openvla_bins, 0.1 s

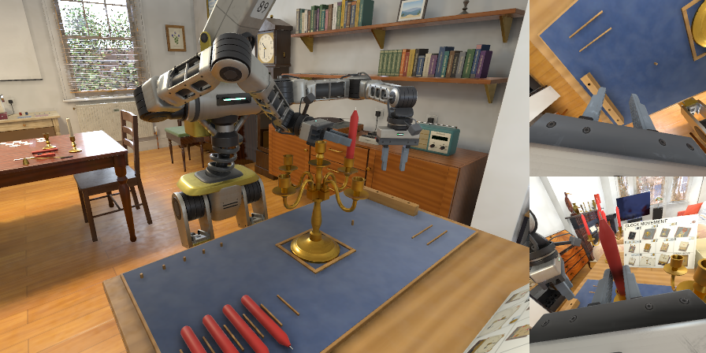R 225 -95 818, 80 37 -47, -57 25 -78, 19. L 398 -31 941, 1 94 35, -99 -3 13, 43. Base. Camera 1316, -1 -94 -35

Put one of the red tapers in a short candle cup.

128 128 128 128 128 128 75 128 128 128 128 128 128 99 128 128 128
